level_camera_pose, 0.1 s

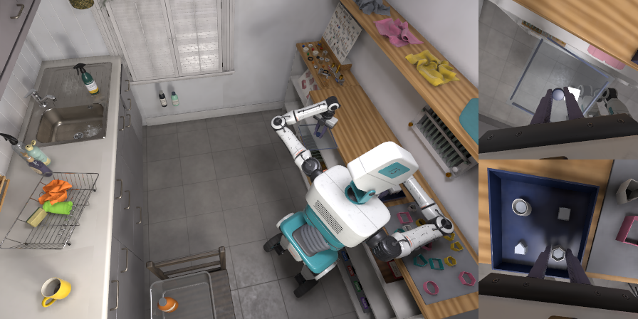R 877 1384 703, 0 100 0, 21 0 -98, 39. L 532 1240 1030, 0 100 -1, 73 0 -68, 29. Base. Camera 1408, 3 83 56, 100 -4 0
R719846426500600500521500402039 L633810507500600499573500432029 B500500500

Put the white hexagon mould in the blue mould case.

R719843426500600500521500402047 L633810507500600499573500432019
